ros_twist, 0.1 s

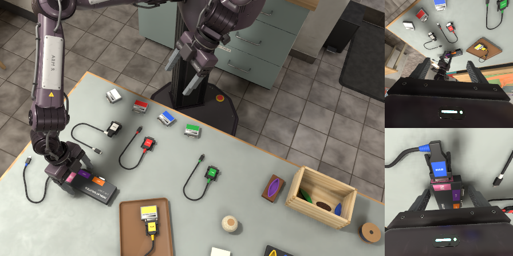R 475 -552 841, 21 24 -95, -75 66 0, 88. L 363 -225 1118, 16 -50 -85, 95 30 0, 84. Camera 926 -417 1895, -45 21 -87, 26 96 10

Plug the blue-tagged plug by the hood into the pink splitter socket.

right_twist: {linear: {x: -0.001, y: 0.000, z: 0.048}, angular: {x: 0.00, y: 0.00, z: 0.00}}
right_gripper: {position: 0.088}
left_twist: {linear: {x: 0.000, y: 0.000, z: 0.000}, angular: {x: 0.00, y: 0.00, z: 0.00}}
left_gripper: {position: 0.084}
